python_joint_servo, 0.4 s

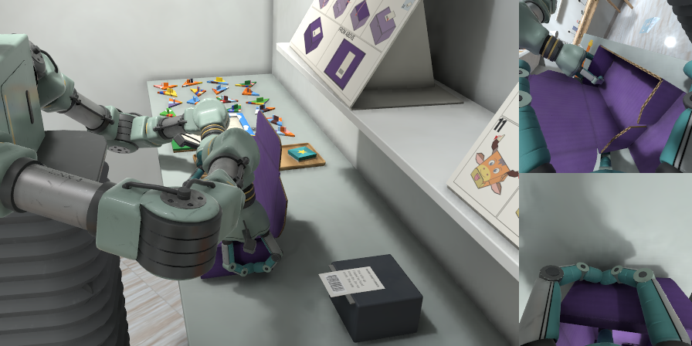R joints 82 32 -93 109 -139 102 75, 488 -119 771, 14 -1 -99, -87 47 -13, 8, tips 0 -14 130, 1 -2 131, -17 9 131. L joints 31 37 -30 107 -98 78 165, 448 64 841, 1 -94 -34, -87 16 -47, 142, tips 0 107 128, 92 -53 132, -96 -55 129. Torso joints 255. Base. Camera 381 -949 1386, 13 89 -44, 99 -14 1
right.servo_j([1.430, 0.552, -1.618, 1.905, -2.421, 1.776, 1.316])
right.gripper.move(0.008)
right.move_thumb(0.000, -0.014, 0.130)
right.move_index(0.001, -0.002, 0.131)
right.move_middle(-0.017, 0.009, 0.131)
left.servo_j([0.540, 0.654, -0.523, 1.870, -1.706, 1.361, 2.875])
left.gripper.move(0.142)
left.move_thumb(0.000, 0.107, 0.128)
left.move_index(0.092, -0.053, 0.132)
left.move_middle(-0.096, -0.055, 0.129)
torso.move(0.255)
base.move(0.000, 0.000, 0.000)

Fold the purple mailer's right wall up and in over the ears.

right.move_thumb(0.000, -0.017, 0.131)
right.move_index(-0.002, 0.001, 0.130)
right.move_middle(-0.016, 0.009, 0.131)
left.servo_j([0.542, 0.662, -0.518, 1.868, -1.698, 1.367, 2.868])
left.move_thumb(0.000, 0.109, 0.127)
left.move_index(0.095, -0.055, 0.129)
left.move_middle(-0.096, -0.055, 0.128)
